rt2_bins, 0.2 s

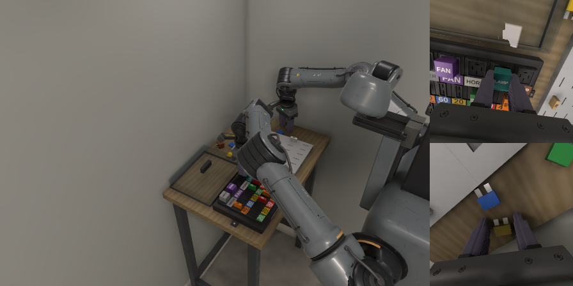R 605 -444 17, -2 -4 -100, 94 -34 -1, 42. L 552 -52 78, 0 -1 -100, 11 -99 1, 27. Base. Camera 21 652 948, 53 -55 -64, -76 -65 -7

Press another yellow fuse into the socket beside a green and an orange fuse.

0 128 128 125 128 128 128 141 128 128 125 128 128 128 255 128 128 128
